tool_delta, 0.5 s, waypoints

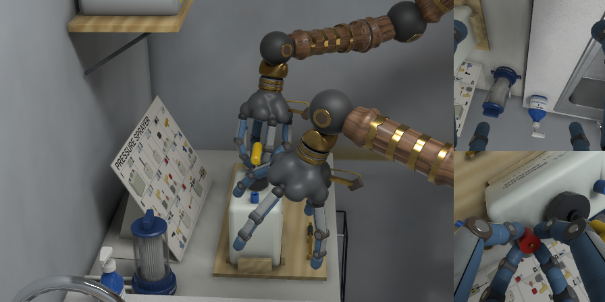R 54 873 1649, -17 95 -28, -96 -23 -18, 24, tips 0 -23 179, 21 0 179, 0 20 179, -22 1 179. L 77 816 1273, -33 93 15, 66 34 -67, 195, tips 0 110 179, 110 0 179, 0 -110 179, -110 0 179. Base. Camera 1084, -1 45 89, 100 3 0

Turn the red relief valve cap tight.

R501500500509510461505t500497500i503500500m500503500r497500501 L500500500500500500500i500500500r500500500 B500500500
